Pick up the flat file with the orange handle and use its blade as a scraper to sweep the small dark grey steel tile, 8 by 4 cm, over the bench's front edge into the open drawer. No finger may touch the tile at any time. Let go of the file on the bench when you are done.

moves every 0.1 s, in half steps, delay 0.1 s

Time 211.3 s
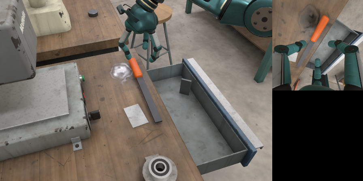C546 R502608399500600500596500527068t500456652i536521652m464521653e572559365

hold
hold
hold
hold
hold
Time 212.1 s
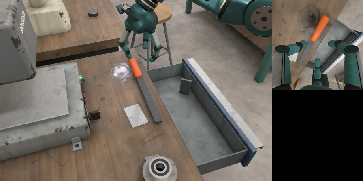C546 R502608399500600500596500527067t500458652i536521652m464521653e572559365

hold
hold
hold
hold
hold
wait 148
done
